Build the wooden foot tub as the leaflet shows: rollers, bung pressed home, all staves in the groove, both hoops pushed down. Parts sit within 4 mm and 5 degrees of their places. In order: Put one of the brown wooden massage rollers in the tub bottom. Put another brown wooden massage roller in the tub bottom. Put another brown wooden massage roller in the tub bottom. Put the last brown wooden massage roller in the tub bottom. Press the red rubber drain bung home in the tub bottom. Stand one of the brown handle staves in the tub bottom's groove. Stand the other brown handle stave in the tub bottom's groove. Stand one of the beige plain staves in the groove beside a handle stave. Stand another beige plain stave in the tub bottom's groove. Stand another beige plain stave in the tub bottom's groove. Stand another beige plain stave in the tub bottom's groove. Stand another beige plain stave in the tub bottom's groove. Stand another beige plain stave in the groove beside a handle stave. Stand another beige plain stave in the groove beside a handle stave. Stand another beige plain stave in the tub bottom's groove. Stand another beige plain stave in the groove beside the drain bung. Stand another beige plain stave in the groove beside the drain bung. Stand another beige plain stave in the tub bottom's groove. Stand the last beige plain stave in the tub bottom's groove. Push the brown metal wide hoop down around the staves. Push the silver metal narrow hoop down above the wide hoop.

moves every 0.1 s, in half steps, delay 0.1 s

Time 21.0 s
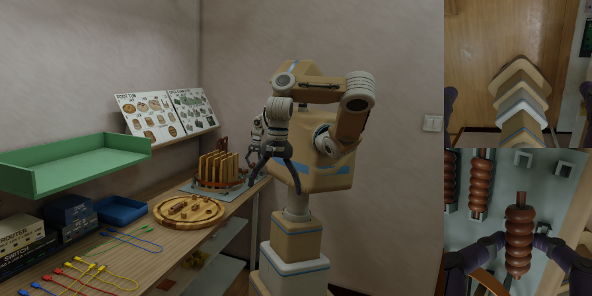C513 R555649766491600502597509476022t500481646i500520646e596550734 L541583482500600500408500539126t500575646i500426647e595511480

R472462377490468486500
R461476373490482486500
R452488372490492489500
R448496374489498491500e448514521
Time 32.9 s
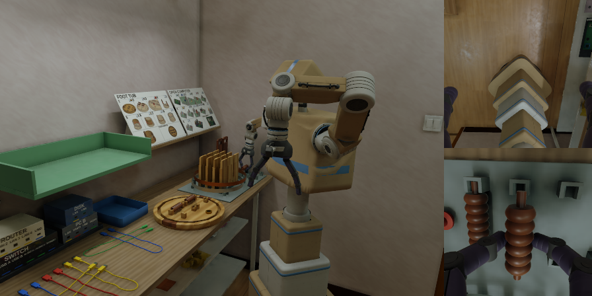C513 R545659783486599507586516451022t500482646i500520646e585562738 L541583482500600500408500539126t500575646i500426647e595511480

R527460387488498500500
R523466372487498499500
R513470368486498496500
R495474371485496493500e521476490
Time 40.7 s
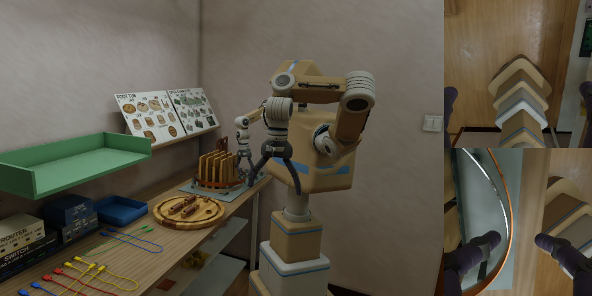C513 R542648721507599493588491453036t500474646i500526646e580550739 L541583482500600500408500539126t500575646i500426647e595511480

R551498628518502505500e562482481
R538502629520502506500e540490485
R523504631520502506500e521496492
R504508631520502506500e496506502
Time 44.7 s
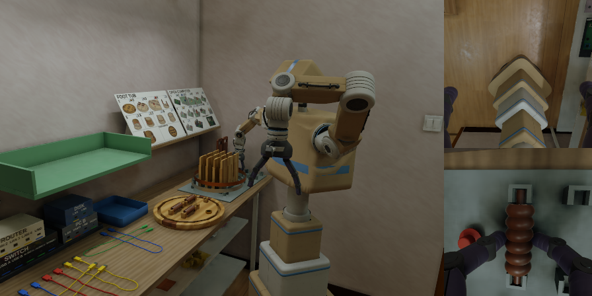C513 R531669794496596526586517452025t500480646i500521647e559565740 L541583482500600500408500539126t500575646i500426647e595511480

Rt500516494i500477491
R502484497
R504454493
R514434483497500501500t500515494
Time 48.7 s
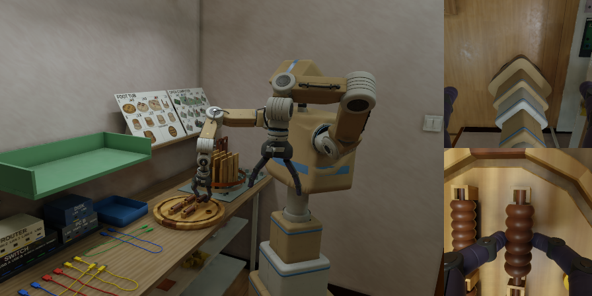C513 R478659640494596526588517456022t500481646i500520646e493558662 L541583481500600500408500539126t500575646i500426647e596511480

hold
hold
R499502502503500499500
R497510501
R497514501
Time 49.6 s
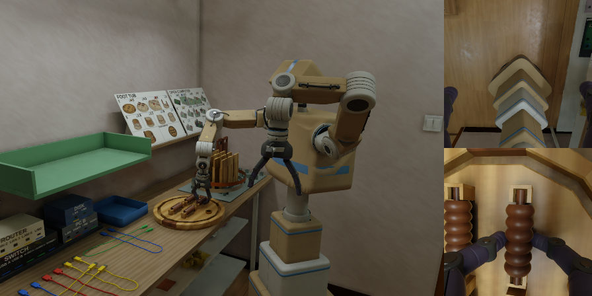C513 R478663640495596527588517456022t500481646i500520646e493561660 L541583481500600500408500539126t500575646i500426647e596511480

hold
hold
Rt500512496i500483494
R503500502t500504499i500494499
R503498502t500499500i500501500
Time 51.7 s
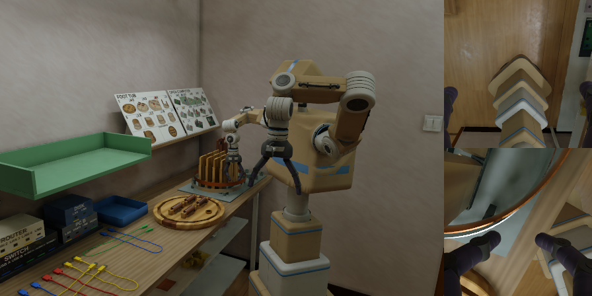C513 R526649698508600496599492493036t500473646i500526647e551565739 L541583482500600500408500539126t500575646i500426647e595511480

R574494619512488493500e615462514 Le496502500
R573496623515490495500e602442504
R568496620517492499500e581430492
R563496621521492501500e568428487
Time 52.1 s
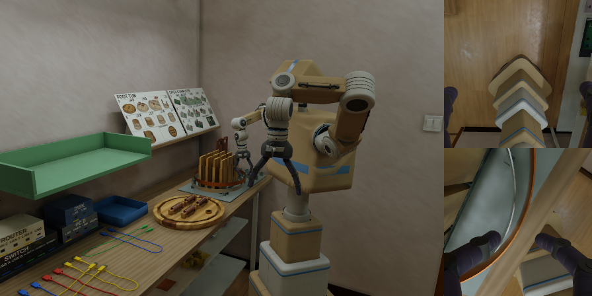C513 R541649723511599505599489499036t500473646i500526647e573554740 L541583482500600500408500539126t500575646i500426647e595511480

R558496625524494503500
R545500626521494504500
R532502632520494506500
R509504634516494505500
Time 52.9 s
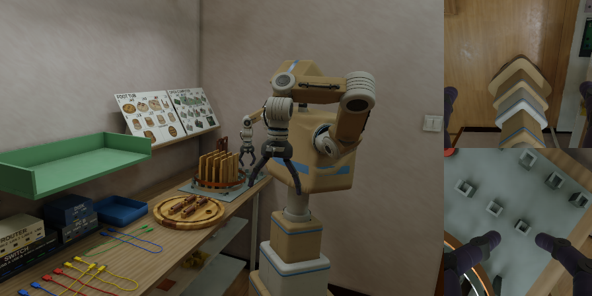C513 R542651777504597524600495506036t500474646i500526647e578551739 L541583482500600500408500539126t500575646i500426647e595511480

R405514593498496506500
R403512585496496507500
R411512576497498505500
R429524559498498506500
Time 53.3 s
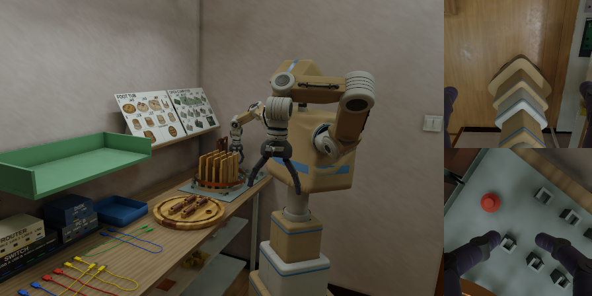C513 R524655795500598521600498508036t500474646i500526647e551560739 L541583482500600500408500539126t500575646i500426647e595511479

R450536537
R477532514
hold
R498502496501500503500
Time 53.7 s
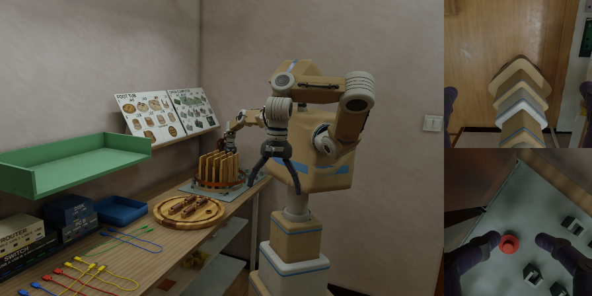C513 R518661800499598521600499509036t500474646i500526647e540568735 L541583482500600500408500539126t500575646i500426647e595511479

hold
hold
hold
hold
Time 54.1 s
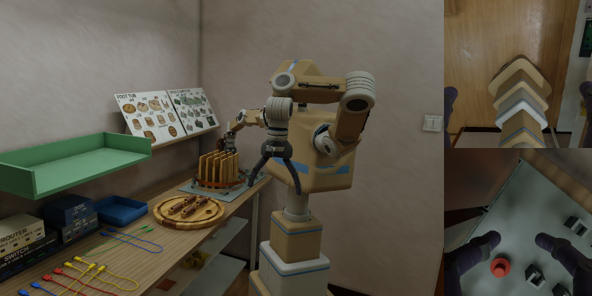C513 R517661800498598521600500510036t500474646i500526647e540568735 L541583482500600500408500539126t500575646i500426647e595511479

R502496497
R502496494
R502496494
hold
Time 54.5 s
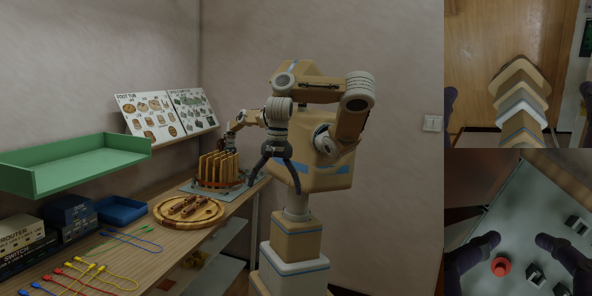C513 R517661800498598521600500510036t500474646i500526647e540567735 L541583482500600500408500539126t500575646i500426647e595511479

hold
R502496494t500502500i500499500
R494496472t500503499i500496499
R487496446t500508498i500489497
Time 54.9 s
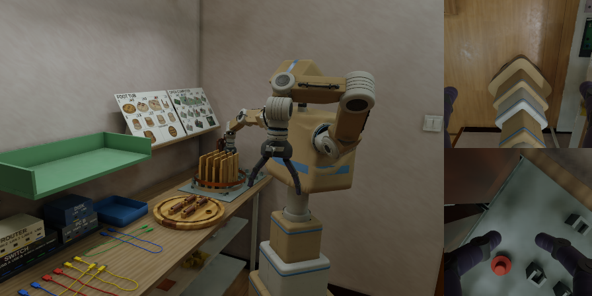C513 R516661798498598521600500509033t500475646i500525646e541566736 L541583482500600500408500539126t500575646i500426647e595511479

R484494433t500503499i500496499
R484492435t500507498i500490497
R491494459t500497501i500504502
hold
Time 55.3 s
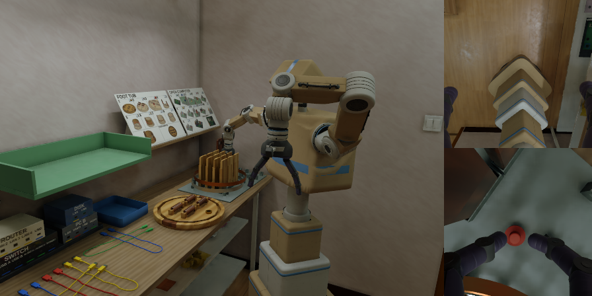C513 R513660786498598521600500510019t500481644i500517644e548562738 L541583482500600500408500539126t500575646i500426647e595511479

hold
hold
hold
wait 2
R503494499
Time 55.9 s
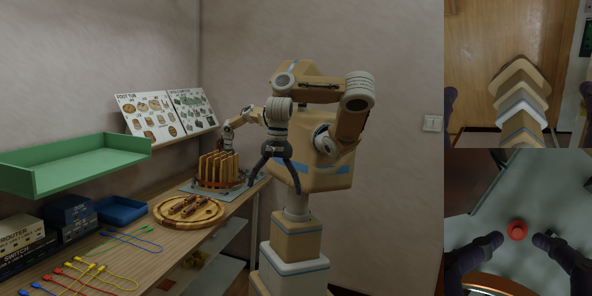C513 R513660786498598521600500510029t500477646i500523647e548562738 L541583482500600500408500539126t500575646i500426647e595511479

hold
hold
hold
R502506497
R500516496
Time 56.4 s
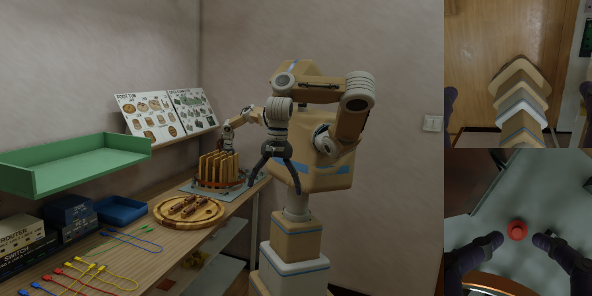C513 R513661786498598521600500509029t500477646i500523647e548562738 L541583482500600500408500539126t500575646i500426647e595511479

R500522496
R501524498
R503522499
R503520499
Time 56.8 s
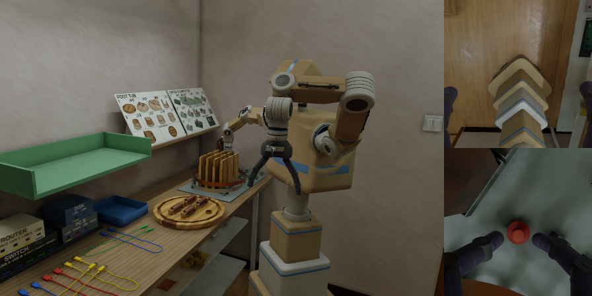C513 R513666786498598521600500510029t500477646i500523647e544564737 L541583482500600500408500539126t500575646i500426647e595511479

hold
R503500499
hold
hold
Rt500504500i500495500
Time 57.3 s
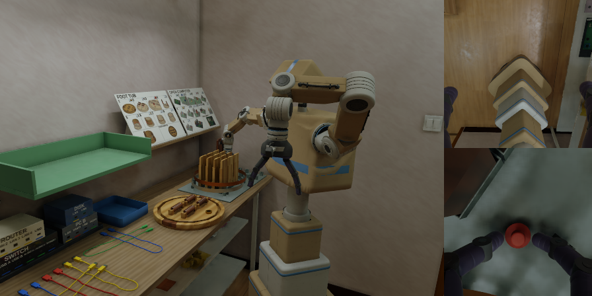C513 R513668785498598521600500509029t500477646i500523647e543564737 L541583482500600500408500539126t500575646i500426647e595511479

hold
Rt500504500i500495500
Rt500504501i500495500
Rt500504501i500495500
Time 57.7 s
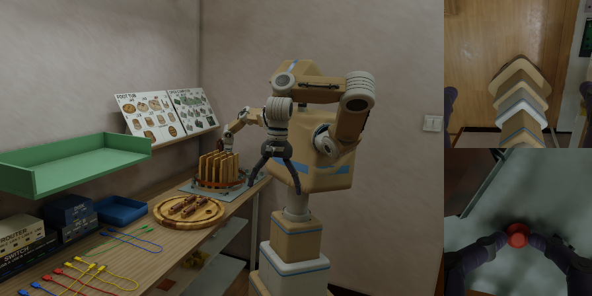C513 R513668785498598521600500510019t500482646i500517647e543564737 L541583482500600500408500539126t500575646i500426647e595511479

Rt500505500i500495500
Rt500506500i500494500
Rt500503498i500496498
Rt500505497i500491496
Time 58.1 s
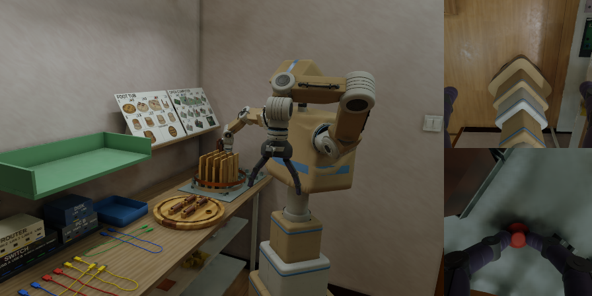C513 R513668785498598521600500510013t500485647i500516648e543564737 L541583482500600500408500539126t500575646i500426647e595511479

Rt500508496i500486493
hold
Rt500508497i500487495
Ri500488496
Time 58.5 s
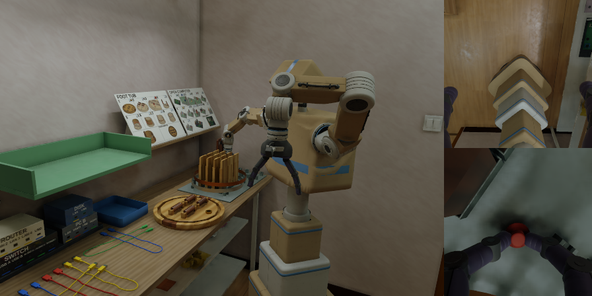C513 R513668785498598521600500510011t500486646i500513646e543564737 L541583482500600500408500539126t500575646i500426647e595511479

Rt500506498i500492498
Rt500504499i500496499
R504492498
R505464496i500495498
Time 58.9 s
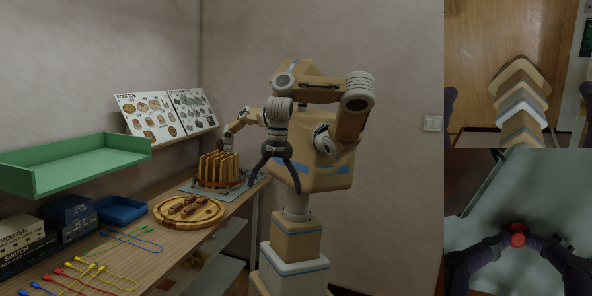C513 R513668785498598521600500510012t500486646i500514647e544564737 L541583482500600500408500539126t500575646i500426647e595511479

R512436493499500502500
R537430476493504503500i500494498
R565442458488506507500t500505498i500492497e599458516 Le497500501
R590454441485508509500t500506498i500491497e626456507
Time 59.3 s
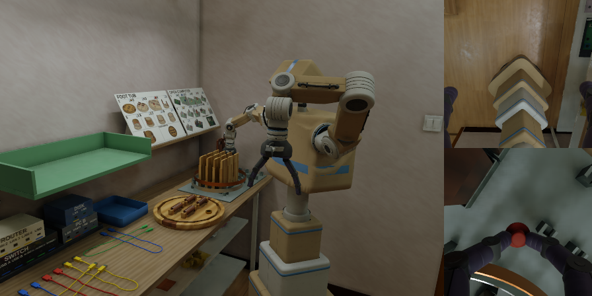C513 R517657782496598518600502508012t500486646i500514647e553560739 L541583482500600500408500539126t500575646i500426647e595511479

R605460429482512513500t500507497i500490496
R608462417480514513500i500489495
R601464406478514512500t500508497i500487495
R577468388477512507500e606478464
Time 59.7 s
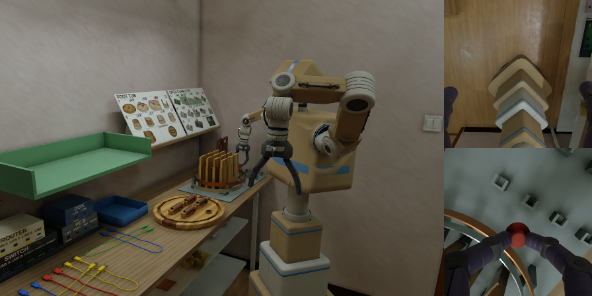C513 R538649767489599508599511499011t500486646i500514646e581551738 L541583482500600500408500539126t500575646i500426647e595511480

R549474375476510501500e572488470
R516484368478508493500e530492486
R490490363479508489500e491496503
R469496364479504484500e448504521
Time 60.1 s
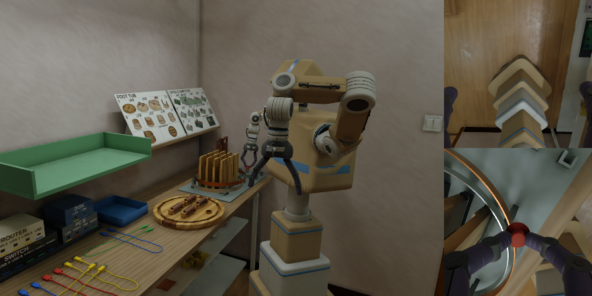C513 R545645741489599495599510491011t500486646i500514646e598548732 L541583482500600500408500539126t500575646i500426647e595511479

R453500365481502481500e416514534
R442504368484500480500
R437506372486500481500
R439506373489500484500
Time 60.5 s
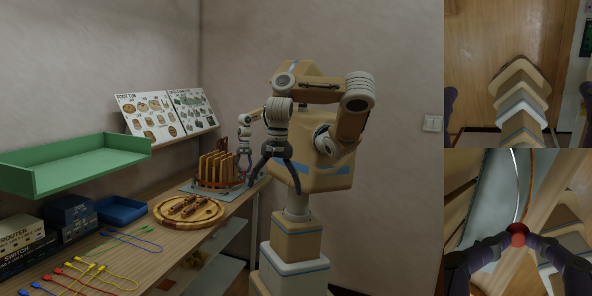C513 R533646710503599483599495489011t500486646i500514646e575552740 L541583482500600500408500539126t500575646i500426647e595511480

R441504374494500487500
R440502371499500490500
R441502374502502494500
R440502371505504496500
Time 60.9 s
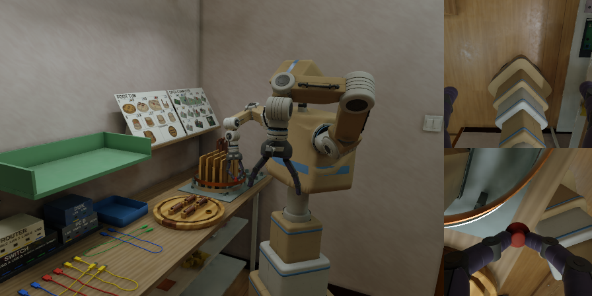C513 R522647688511598482599487489011t500486646i500514646e551558739 L541583482500600500408500539126t500575646i500426647e595511480

R442502372508504498500t500507497i500490496e334532408
R441502370514504500500i500492497e336514378
R443502371519504503500t500504499i500496499e346484347
R444502369523504505500e366462319
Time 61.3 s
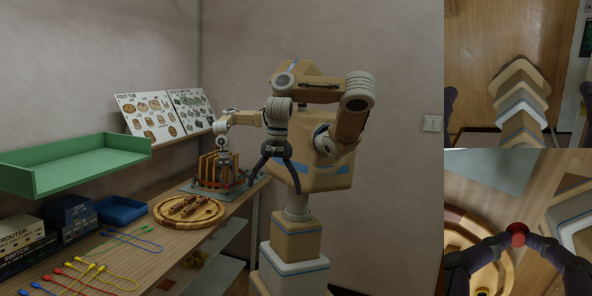C513 R508648658512599492598487484011t500486646i500514647e509564713 L541583482500600500408500539126t500575646i500426647e595511479

R441500370525504509500i500493498e397446301
R443500371526502507500t500505498i500492497e433436286
R446502377526502507500t500506497i500490496e469450293
R447506386523502508500t500507497i500489496e497480308
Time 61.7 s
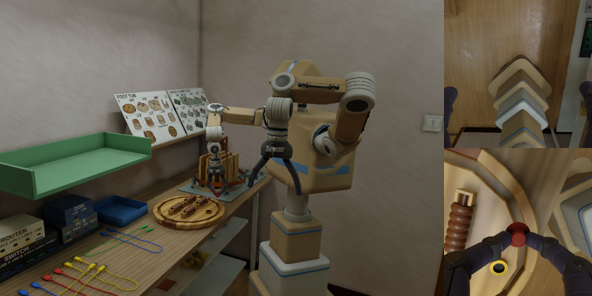C513 R496649635508599508598493481011t500486646i500514647e494555681 L541583481500600500408500539126t500575646i500426647e595512479

R459516405519500507500t500508497i500488496e514514345
R477536443i500488495
R491552473503500502500
R502538494
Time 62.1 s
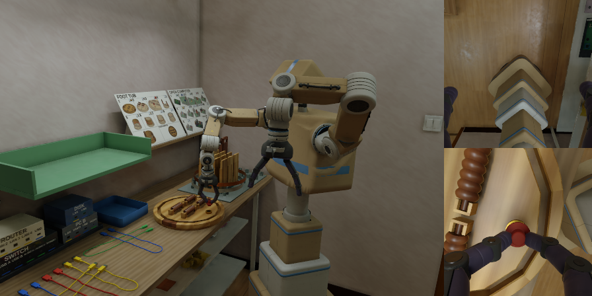C513 R488656618505598520598499479011t500486646i500514646e496557647 L541583481500600500408500539126t500575646i500426647e595511479

R503514502499498502500
Rt500507497i500491496
Rt500504498i500495498
Ri500496499
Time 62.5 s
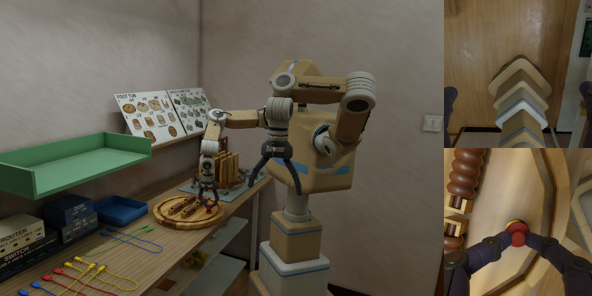C513 R488658618504598520598500480011t500486646i500514646e496559646 L541583481500600500408500539126t500575646i500426647e596511479

Rt500503499
R502498504
R503500507i500494498
hold
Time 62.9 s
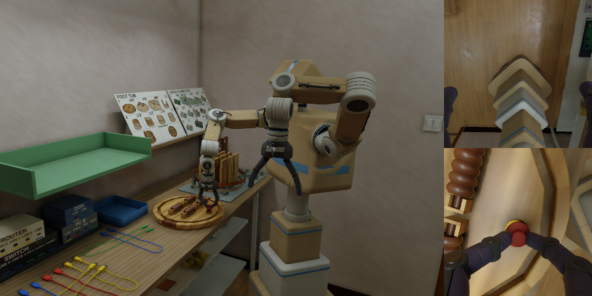C513 R488658618504598520598500480012t500486646i500515647e496559647 L541583481500600500408500539126t500575646i500426647e595511479

hold
hold
R499498502492500495500
R496498502484500488500
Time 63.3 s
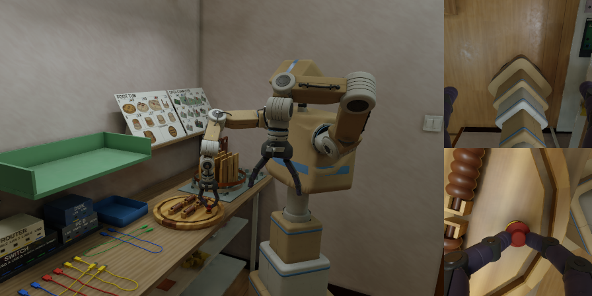C513 R488658618505598518598498480012t500486646i500514647e495559648 L541583481500600500408500539126t500575646i500426647e595511479

R496502502
R498506503495502497500
R503508502
R503508502
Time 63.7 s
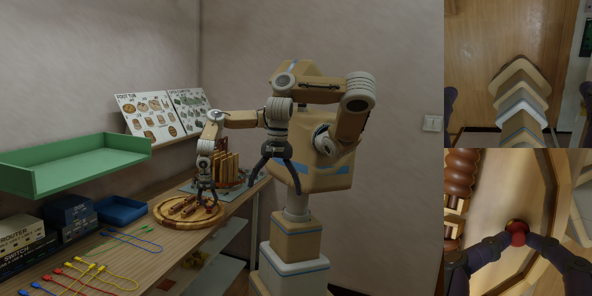C513 R488660618510599513598493479012t500486646i500514647e495560652 L541583481500600500408500539126t500575646i500426647e596511479

R503510502
R501512503t500504498
R502514504t500505498i500493498
R502516504t500505498i500491497
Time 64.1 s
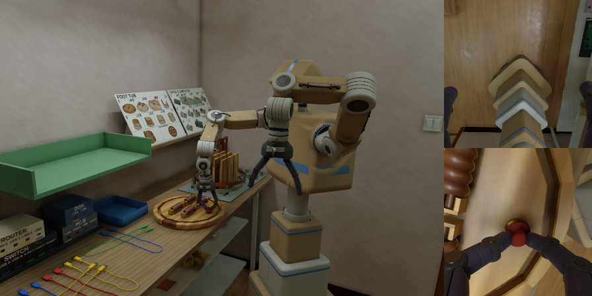C513 R487661618510599513598493479012t500487645i500515646e495561651 L541583481500600500408500539126t500575646i500426647e595511479

R504516505t500506498i500490496
R504514505t500507498i500488496
R502512504t500508497i500487496
Ri500487496
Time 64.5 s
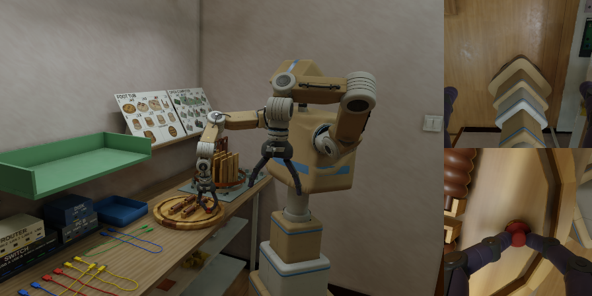C513 R487662618510599513598493479011t500486645i500514646e495562651 L541583481500600500408500539126t500575646i500426647e595511479

R502508504
R502502504
R502496504
R503492502
R503492502
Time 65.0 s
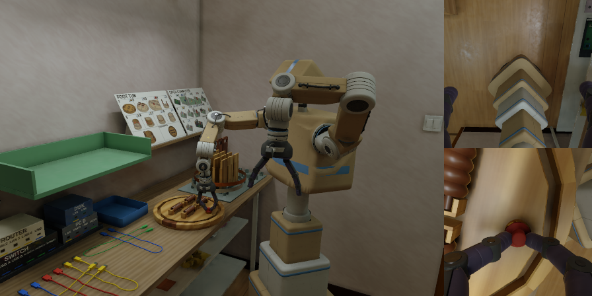C513 R487662618510599513598493479011t500486645i500514646e495562651 L541583481500600500408500539126t500575646i500426647e595511480

Ri500487495
hold
hold
R501496503t500506498i500491497
